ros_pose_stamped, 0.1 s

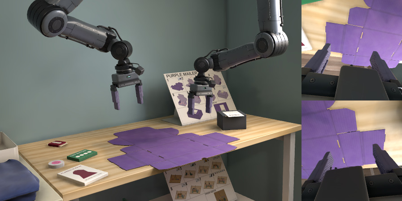R 315 -115 123, -3 8 -100, 33 -94 -8, 94. L 192 232 210, 3 -8 -100, 34 -94 8, 94. Base. Camera -1104 466 450, 96 -24 -17, -25 -97 -4
right_pose: {position: {x: 0.3148, y: -0.1147, z: 0.1235}, orientation: {x: -0.985, y: -0.170, z: 0.007, w: 0.042}}
right_gripper: {position: 0.0940}
left_pose: {position: {x: 0.1923, y: 0.2318, z: 0.2098}, orientation: {x: 0.984, y: 0.171, z: 0.007, w: 0.042}}
left_gripper: {position: 0.0940}
base: {forward: 0.0000, left: 0.0000, turn_left: 0.000}

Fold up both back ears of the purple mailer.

right_pose: {position: {x: 0.3118, y: -0.1187, z: 0.1235}, orientation: {x: -0.985, y: -0.166, z: 0.007, w: 0.042}}
right_gripper: {position: 0.0540}
left_pose: {position: {x: 0.1913, y: 0.2298, z: 0.1648}, orientation: {x: 0.985, y: 0.169, z: 0.008, w: 0.043}}
left_gripper: {position: 0.0540}
base: {forward: 0.0001, left: 0.0000, turn_left: 0.000}
